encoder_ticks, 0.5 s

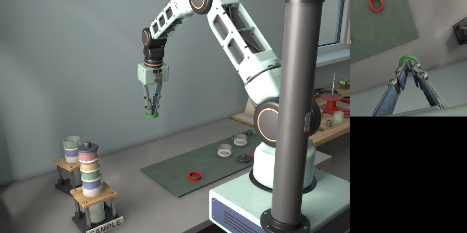R joints 0 38 -6 80 4 51 -1, 655 -48 1014, 19 -3 -98, 10 99 -1, 15. Torso joints 388. Base. Camera -412 620 1436, 76 -55 -34, -60 -80 -3
2053,2485,1984,2957,2089,2629,2041,15,388,0,0,2048

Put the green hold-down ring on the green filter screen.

1943,2532,2011,2871,2064,2666,2091,14,388,0,0,2048
